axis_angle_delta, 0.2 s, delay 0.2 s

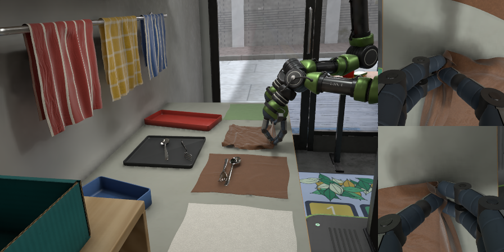R 370 -80 38, 3 0 -100, -99 13 -3, 0, tips 0 -6 145, 12 5 147, -12 5 147. L 371 145 37, 2 0 -100, 99 14 2, 0, tips 0 6 146, 12 -4 148, -12 -4 147. Base. Camera 381 1334 515, 24 -91 -33, -97 -24 -6

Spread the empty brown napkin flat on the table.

right position: -1.0 -0.1 -0.6; rotation: -0.11 0.99 0.01 1.2; gripper: 0.0; thumb: 0.0 1.7 -0.8; index: 0.0 -1.4 -0.7; middle: 0.0 -1.5 -0.7
left position: -1.0 0.1 -0.6; rotation: 0.14 0.99 0.05 1.3; thumb: 0.0 -1.8 -1.0; index: 0.0 1.6 -0.8; middle: 0.0 1.5 -0.8
base: 0.0 0.0 0.0
